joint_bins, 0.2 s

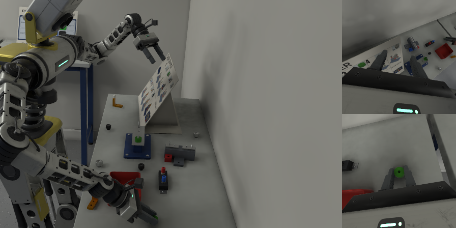R joints 66 65 -104 95 12 -13 -108, 532 -306 19, 73 27 -63, 35 -94 0, 26. L joints -1 66 40 126 -89 87 -1, 393 354 329, 66 -34 -67, -46 -89 0, 62. Torso joints 474. Base. Camera 681 -1250 821, -12 90 -42, 98 17 8

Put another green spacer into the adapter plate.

154 133 110 145 146 121 116 0 128 128 128 128 128 128 128 145 128 128 128 128
